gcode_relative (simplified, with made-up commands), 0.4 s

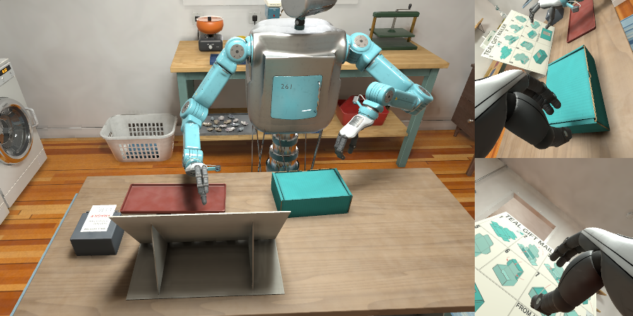R 637 -364 929, 90 14 -41, 40 7 91, 62, tips 15 8 124, 21 85 125, 4 85 125. L 457 119 946, 3 1 -100, -54 84 -1, 34, tips 15 -22 124, 22 -71 125, 4 -71 125. Base. Camera 1404 -299 1592, -82 4 -57, 5 100 0

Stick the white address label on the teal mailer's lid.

T2 G91 G1 X0.0 Y0.0 Z0.0 A0.0 B0.0 C0.0 S33.9
M100 (base) 1.1 -7.5 -0.4
